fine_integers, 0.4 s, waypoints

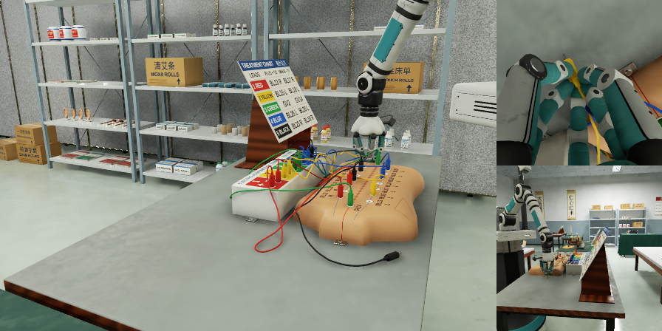R 582 122 47, 1 -2 -100, -66 75 -2, 9, tips 0 -25 147, 12 -6 148, 5 4 150, -5 5 150, -13 -5 149. Base. Camera -521 894 395, 92 -30 -27, -31 -95 -1
58241,12183,4655,-11004,29380,-312,927,0,-2459,14689,1202,-589,14846,524,412,15026,-482,459,15035,-1274,-547,14859,0,0,0

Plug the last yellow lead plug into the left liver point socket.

57759,13511,9954,-11000,29383,-48,17,0,-1471,14423,40,-15,14192,-373,-610,14419,383,-553,14440,-139,-69,14225,-9,21,1
